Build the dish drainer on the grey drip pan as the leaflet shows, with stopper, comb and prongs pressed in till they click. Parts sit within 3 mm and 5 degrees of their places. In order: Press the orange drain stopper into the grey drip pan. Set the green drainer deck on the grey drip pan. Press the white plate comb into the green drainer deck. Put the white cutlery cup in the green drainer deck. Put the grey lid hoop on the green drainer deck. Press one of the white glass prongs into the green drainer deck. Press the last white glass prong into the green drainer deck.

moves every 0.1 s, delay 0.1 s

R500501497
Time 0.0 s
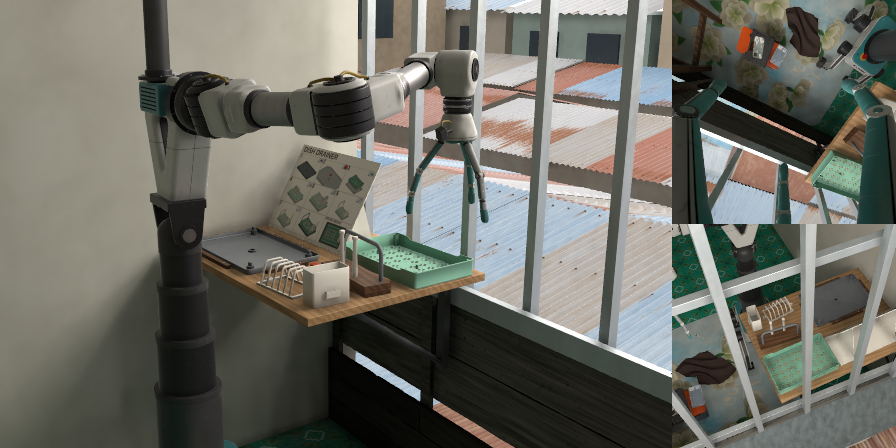C515 R562607682502600499450502587175t500404700i583548700m417548700e505550606

B499503500
B498512500
B495525500
B493538500
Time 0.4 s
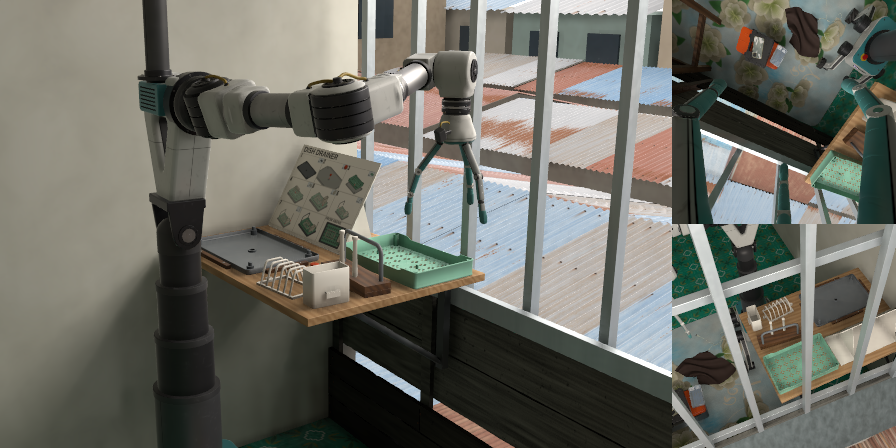C515 R560608683501600499451501587175t500404700i583548700m417548700e504550607

B491548500
B490556500
B488561500
B487563500
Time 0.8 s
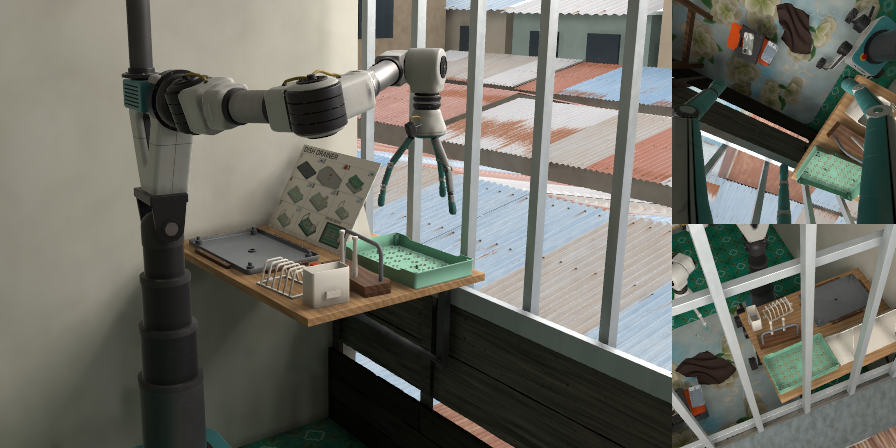C515 R545607702501600499450502587175t500404700i583548700m417548700e492550623

B488562500
B489560501
B489555501
B490548500
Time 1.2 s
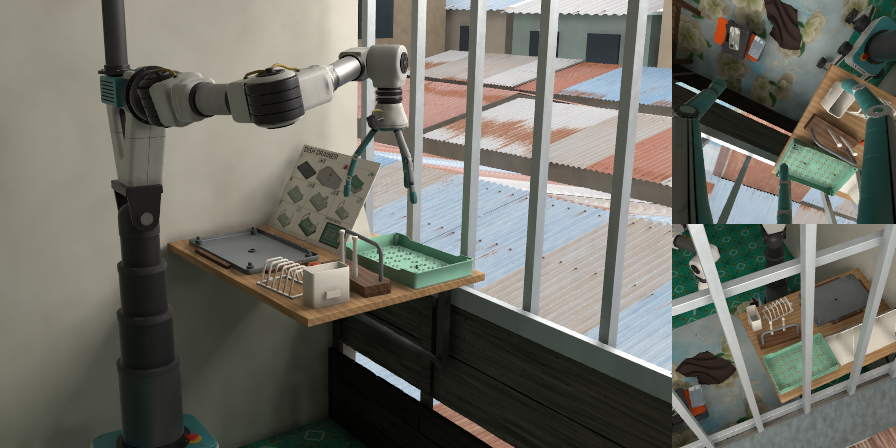C515 R527606723502600499450502587175t500404700i583548700m417548700e474550643

B493538500
B495527500
B497515500
hold
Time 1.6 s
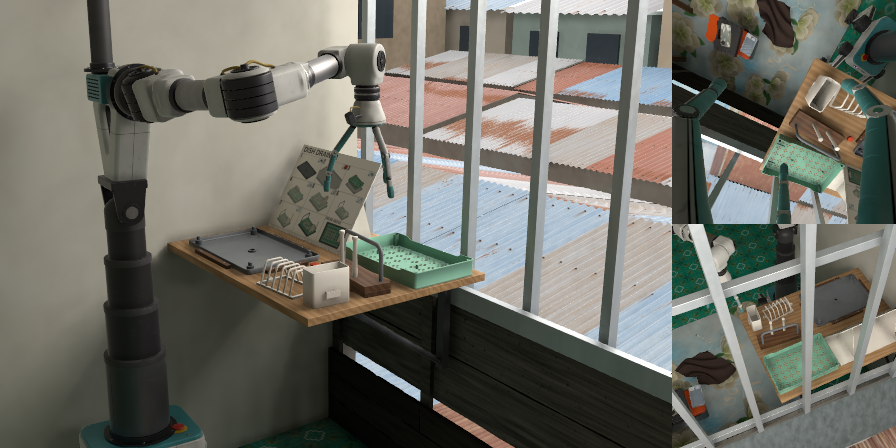C515 R517606734502600498450502587175t500404700i583548700m417548700e461551656

hold
hold
hold
hold
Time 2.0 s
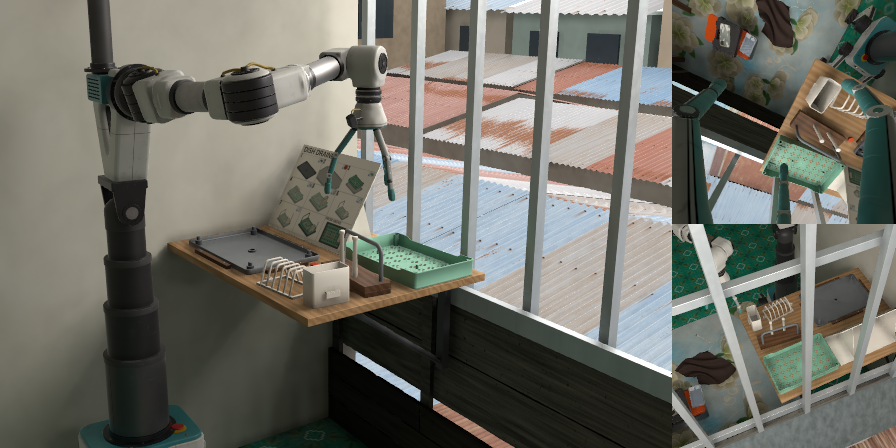C515 R518607732501600499451501587175t500404700i583548700m417548700e460551656

R498499504
hold
hold
hold
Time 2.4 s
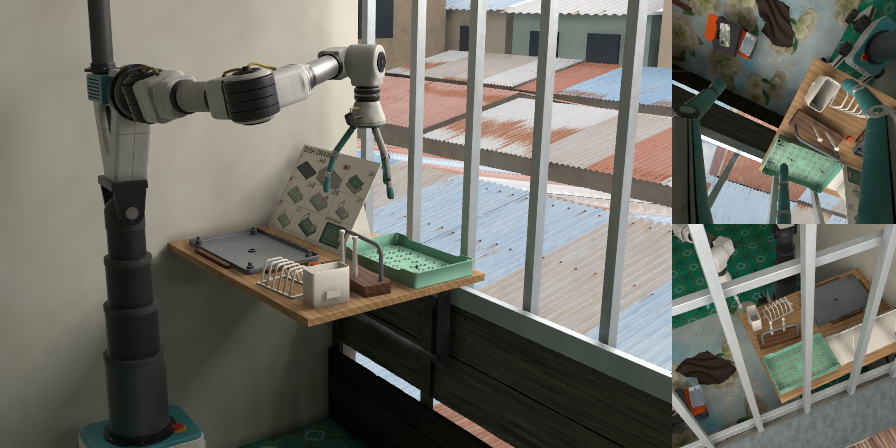C515 R517607734502600499450502587175t500404700i583548700m417548700e461550657

hold
R497504503500501500500t500505500i495497500m505497500
R494507512500502500500t500511500i491495500m509495500
R489513526500503500500t500512500i490494500m510494500
R486519538500504500500t500511500i491495500m509495500
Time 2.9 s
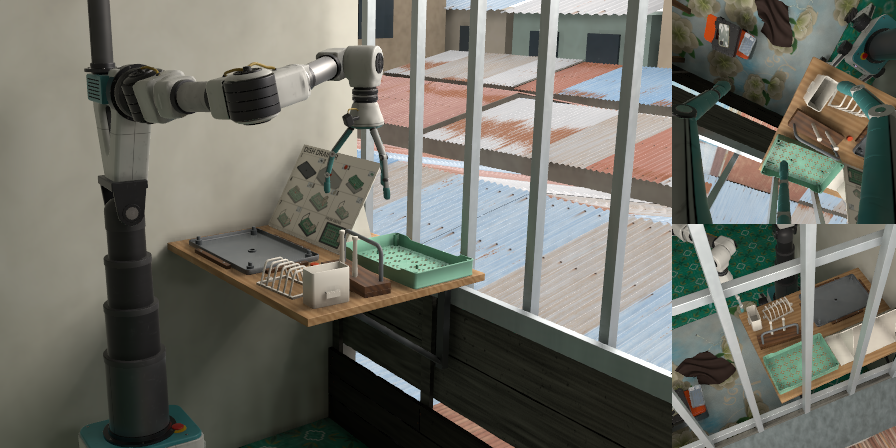C515 R516608736502600499452502588162t500412700i576544700m424544700e461550657

R483525547501505500500t500511500i490495500m510495500
R481528552501506500500t500511500i491495500m510495500
R480530554501506500500t500511500i491494500m509495500e536491545
R480530555501506501500t500511500i491494500m509494500e538489552
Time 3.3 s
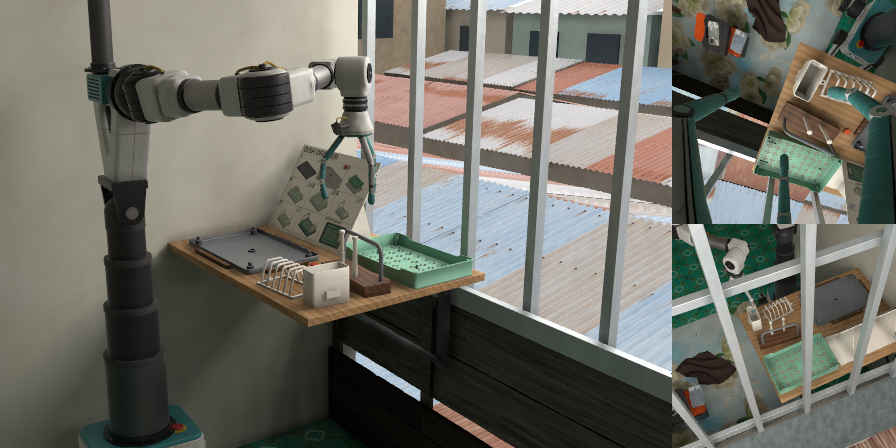C515 R511616752502600498457502590134t500427700i564537700m436537700e467550664

R480531555501506501500t500511500i490494500m509494500
R479532554501506501500t500511500i490495500m510494500
R479534552501506500500t500511500i490495500m510494500
R480535552502506500500t500511500i490494500m510494500
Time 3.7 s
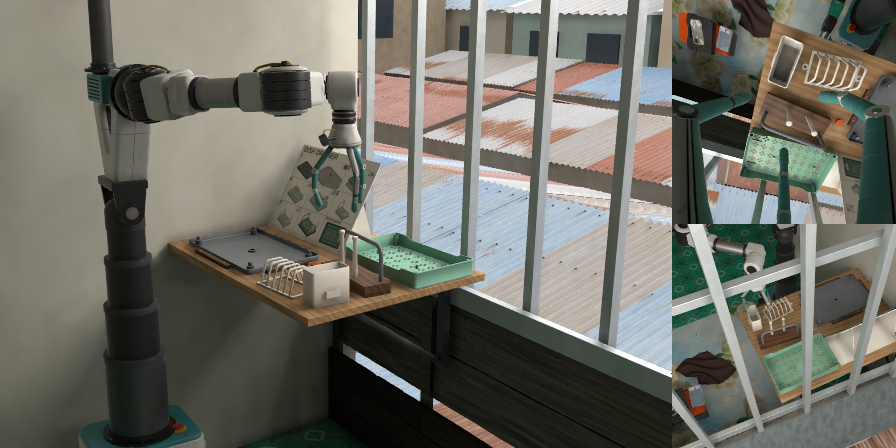C515 R504626771501600498464502593107t500441700i552530700m448530700e477549676

R481537551502506500500t500512500i490494500m510494500
R481539550501506500500t500512500i490494500m510494500e530505570
R481541548501505500500t500512500i490494500m510494500
R482543546501505500500t500512500i490494500m511494500
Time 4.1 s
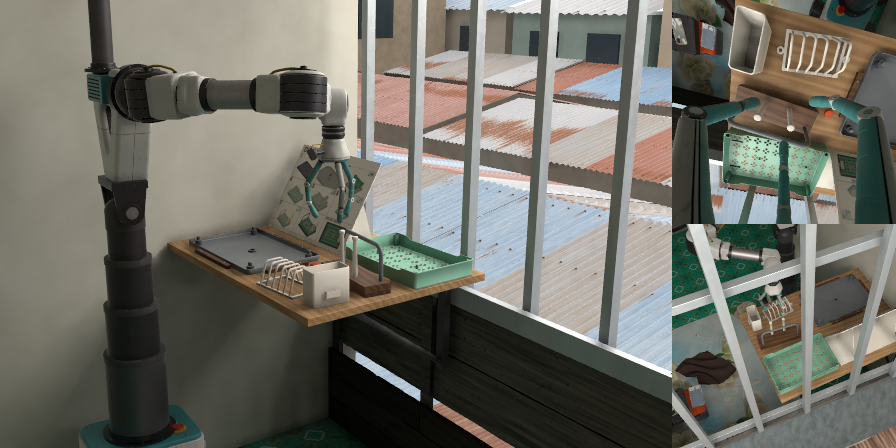C515 R497639789501600499471502596077t500456700i540523700m460523700e485553691

R482545544501505500500t500512500i489494500m511494500
R483547542501505500500t500513500i489494500m511494500
R483549541501505500500t500512500i489494500m511494500
R484549540502505500500t500506500i491495500m505497500e507523571
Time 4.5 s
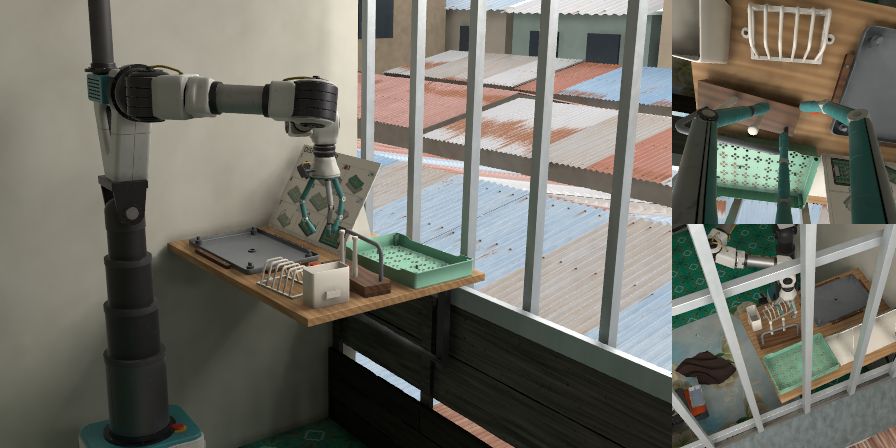C515 R491654804500600498477502597046t500472700i527515700m474515700e490559707

R485548538502504500500t500504500i495497500m505497500
R486545535501504500500t500504499i496498499m504497499
R489538527501503500500t500510497i491494496m512493496
R492529519t500499500i499499500m501499500
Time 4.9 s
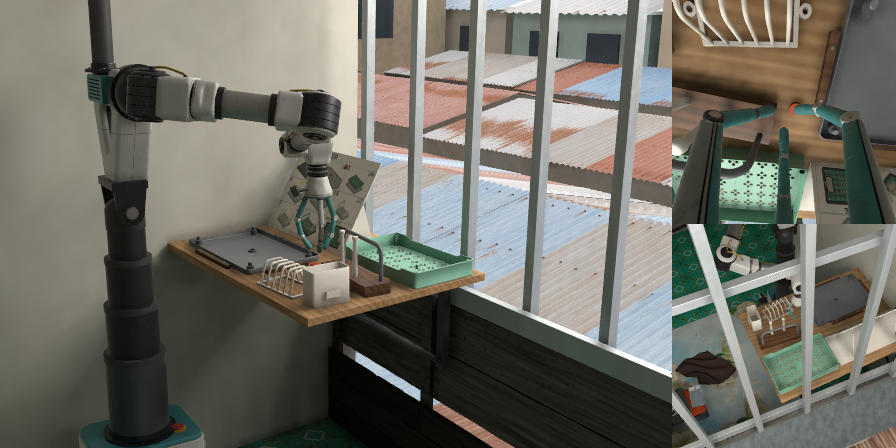C515 R486670818500600499482501598030t500480699i519511699m481511699e492568723

R496517509t500497501i502501501
R498508503501501500500m495503502
hold
hold
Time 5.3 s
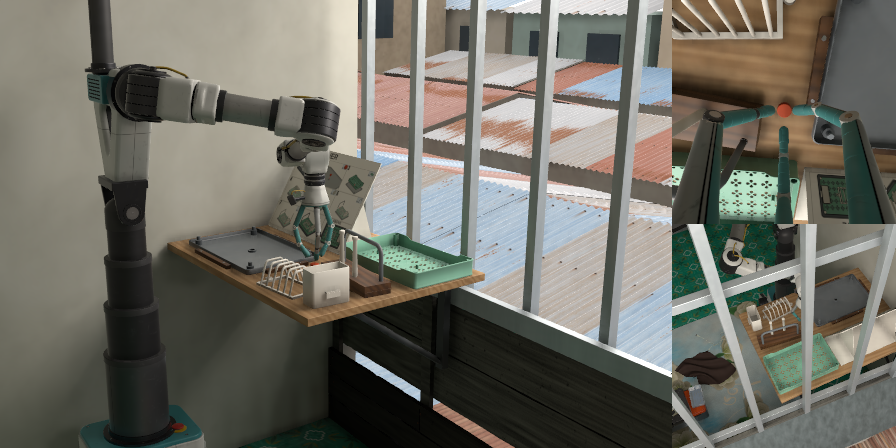C515 R485675822500600499483500599030t500479700i519511699m481510699e491572729

hold
hold
hold
R501502498
R501502497
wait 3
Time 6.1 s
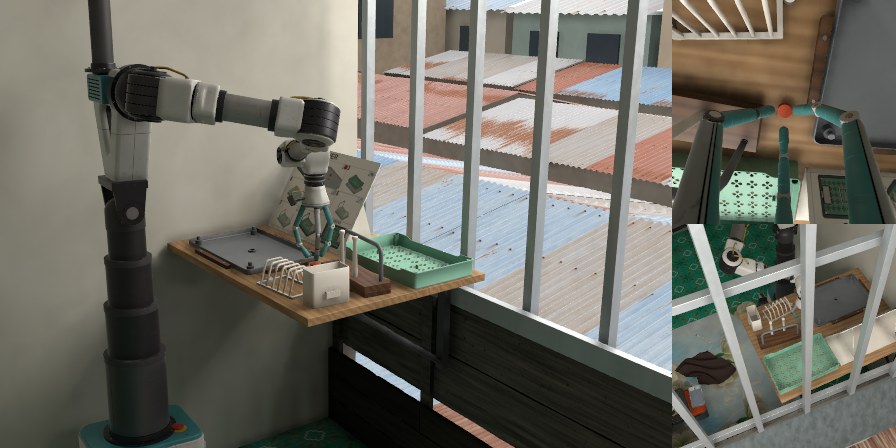C515 R485675822500600500483500599030t500479700i519511699m481511699e491573728

R500508499
R499515499
R499521499
R499521499
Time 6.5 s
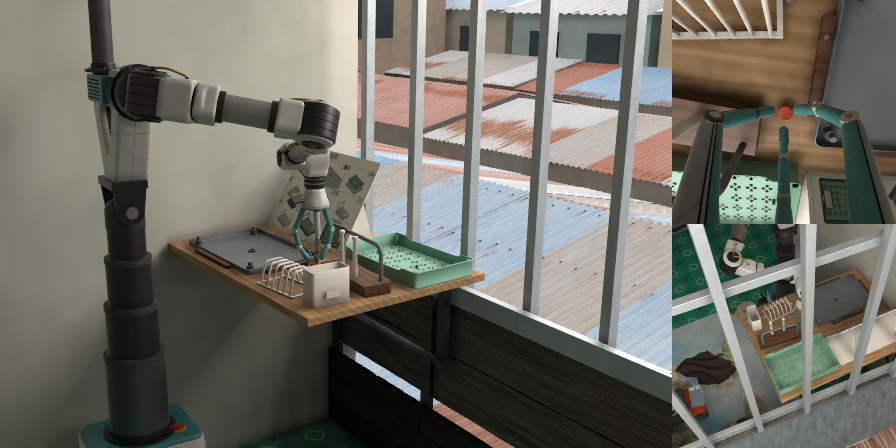C515 R485678822500600500483500599030t500479700i519511699m481511699e491574729

R500516498
hold
hold
Rt500503500i498499500m502499500
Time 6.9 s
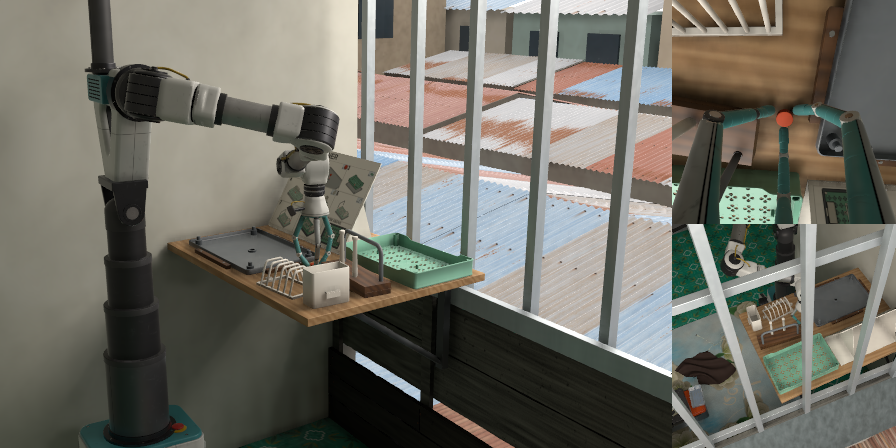C515 R484683822500600500483500599030t500479700i519511699m481511699e490577730

Rt500505500i496498500m504498500
Rt500505500m504498500
Rt500505500i496498500m504498500
R500501499t500505500i496498500m505498500
Rt500503499i496498499m504498499
Rt500506497i491495496m509495496
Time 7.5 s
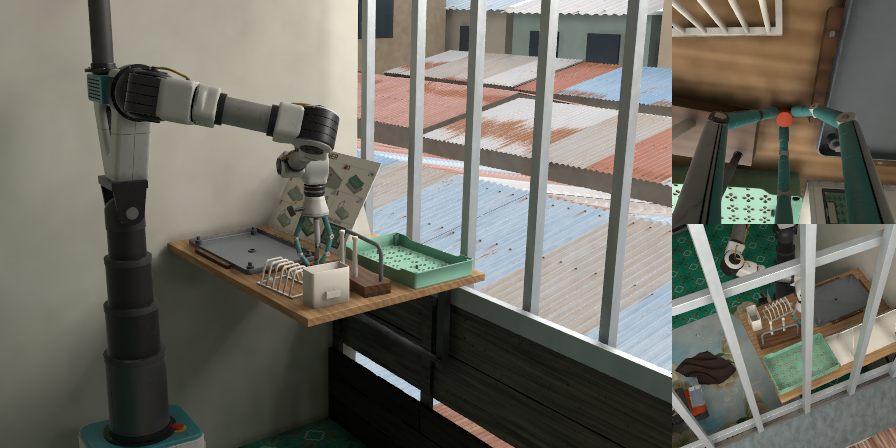C515 R484683821500600500483500599021t500484700i516509700m484509700e490577729

Rt500510496i486492494m514492494
Rt500511496m514492494
Rt500510497
hold
